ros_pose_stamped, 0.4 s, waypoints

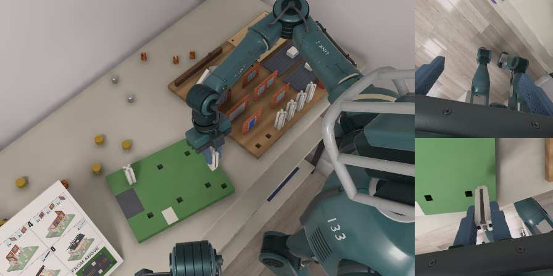R 385 -202 115, -16 14 -98, -66 -75 0, 19. L 350 187 261, 0 0 -100, 0 -100 0, 110. Base. Camera 295 368 1114, 10 -53 -84, -98 -18 0
right_pose: {position: {x: 0.3848, y: -0.2017, z: 0.1151}, orientation: {x: -0.929, y: 0.354, z: 0.098, w: 0.038}}
right_gripper: {position: 0.0195}
left_pose: {position: {x: 0.3499, y: 0.1873, z: 0.2613}, orientation: {x: -1.000, y: 0.000, z: 0.000, w: 0.000}}
left_gripper: {position: 0.1100}
base: {forward: 0.0000, left: 0.0000, turn_left: 0.000}

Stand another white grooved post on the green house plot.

right_pose: {position: {x: 0.4908, y: -0.0868, z: 0.1147}, orientation: {x: -0.911, y: 0.399, z: 0.093, w: 0.045}}
right_gripper: {position: 0.0004}
left_pose: {position: {x: 0.3498, y: 0.1872, z: 0.2613}, orientation: {x: -1.000, y: 0.000, z: 0.000, w: 0.000}}
base: {forward: -0.0001, left: 0.0001, turn_left: 0.000}
